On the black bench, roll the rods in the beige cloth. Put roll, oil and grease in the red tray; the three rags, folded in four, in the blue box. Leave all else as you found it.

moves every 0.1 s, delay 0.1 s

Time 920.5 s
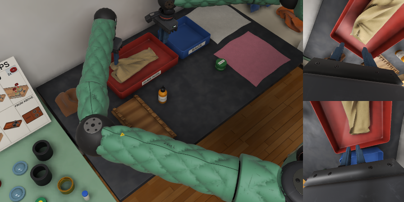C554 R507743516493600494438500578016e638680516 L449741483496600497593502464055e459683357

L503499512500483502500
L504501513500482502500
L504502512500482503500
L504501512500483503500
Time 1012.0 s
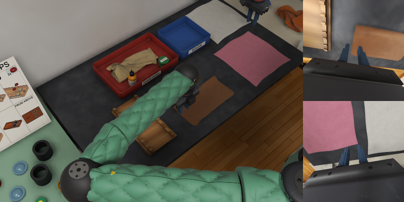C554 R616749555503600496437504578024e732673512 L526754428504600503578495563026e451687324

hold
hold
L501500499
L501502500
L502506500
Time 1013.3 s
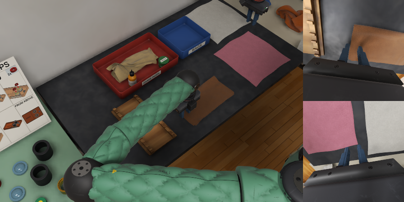C554 R616749555503600497437504578024e732672512 L528764429504600504578494563026e452691326

L500505499
L500503499
L500502499
hold
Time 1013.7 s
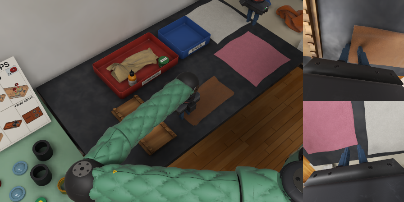C554 R616749555503600497437504578024e732672512 L528767429504600504578494563026e452693326

hold
hold
L500500499500500500495
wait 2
L500500499500500500495
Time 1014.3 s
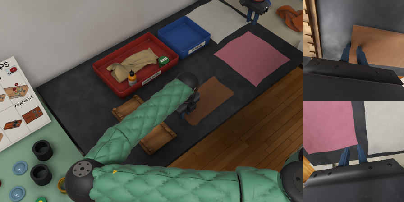C554 R616749555503600497437504578024e732672513 L528767430504600504578494563021e452693326

hold
L500500499500500500495
hold
L500500498500500500496
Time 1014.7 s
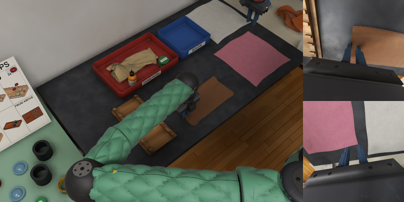C554 R616749555503600497437504578024e732672513 L528767430505600504578494563014e452693327

hold
L501501499500500500497
hold
L500501498500500500497
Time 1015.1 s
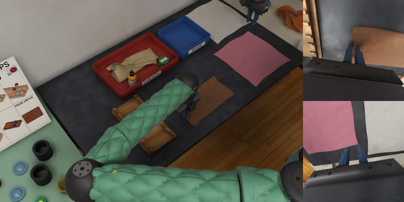C554 R616749555503600497437504578024e732672513 L528767430504600504578494563010e452693327

hold
L501501499
hold
hold
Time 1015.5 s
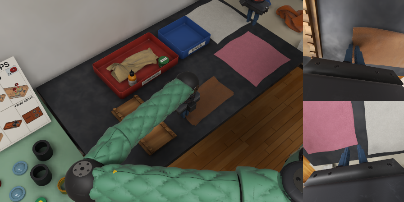C554 R616749555503600497437504578024e732672512 L528767430504600504578494563008e452693327

L501501499
hold
L501501499
L501502499500500500497
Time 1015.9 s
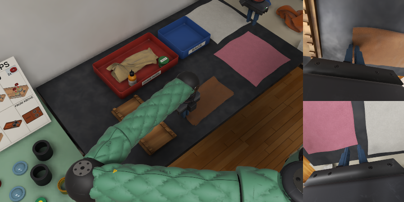C554 R616749555503600497437504578024e732672513 L529766430504600504578494563008e452693327

L501502499
L501501499500500500505
L501502499500500500505
hold
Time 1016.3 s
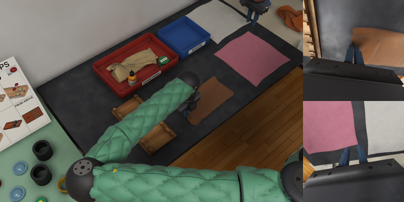C554 R616749555503600497437504578024e732672513 L529766430504600504578494563006e452693328

hold
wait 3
L501501499500500500490
L501500499
L500499498
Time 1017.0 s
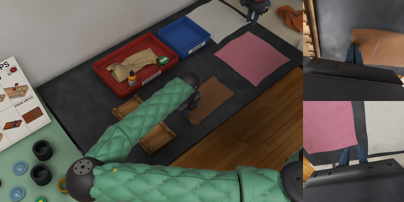C554 R616749555503600497437504578024e732672513 L529766431505600504578494562002e452693328

L500495498
L501493498
L501491499
L501490500500500501500
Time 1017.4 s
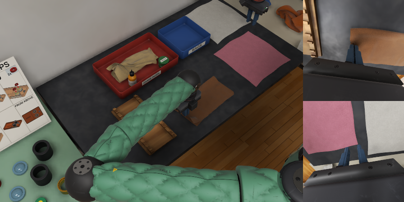C554 R616749555503600497437504578024e732672512 L529764430504600504578494562002e452692328

L502490500499500501500
L503487501498500502500
L503485503498500503500e501489517
L504484503498500503500e503489520
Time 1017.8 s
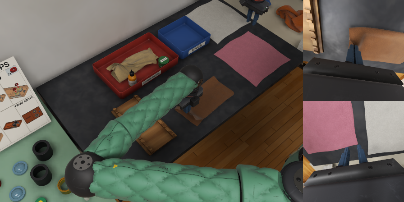C554 R616749555503600497437504578024e732672512 L530760431502600502578497563002e452690330

L505484503497500503500
L504485502497500503500
L504488501498500503500
L502491501499500502500
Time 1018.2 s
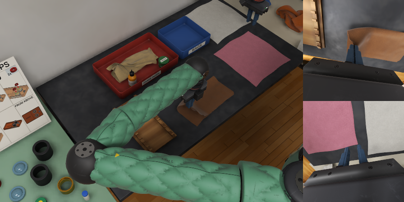C554 R616749555503600496437504578024e732672512 L532754433497600498578503563002e453685337

L501494500499500501500
L501497499
hold
hold
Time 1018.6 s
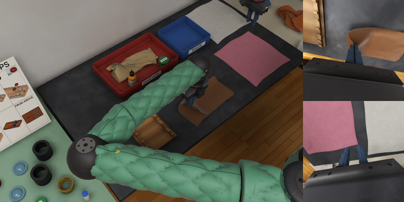C554 R616749555503600497437504578024e732672512 L533752433496600497578505563002e454684340

hold
L499500498
L499502498501500500500
L498506497501500499500
L496509496501500498500
L495512495502500498500
